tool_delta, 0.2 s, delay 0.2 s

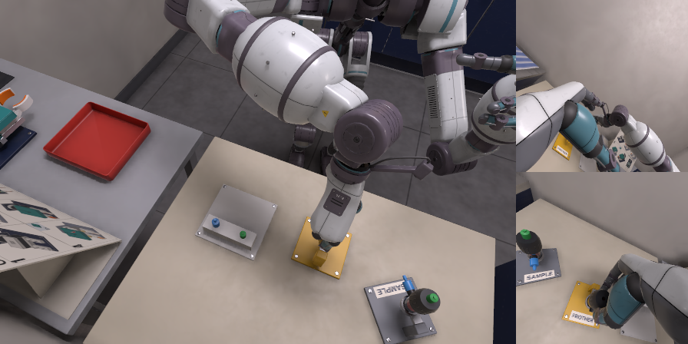R 169 608 240, 17 96 20, -54 27 -80, 23, tips 20 28 153, 22 86 155, 9 55 79. L 405 382 423, -100 5 4, 4 6 100, 119, tips 21 13 152, 30 -130 154, 6 -130 154. Camera 744, 2 85 52, 100 -2 0

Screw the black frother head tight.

R500497502496526600485t504518497i502485497m500500500 L499499499
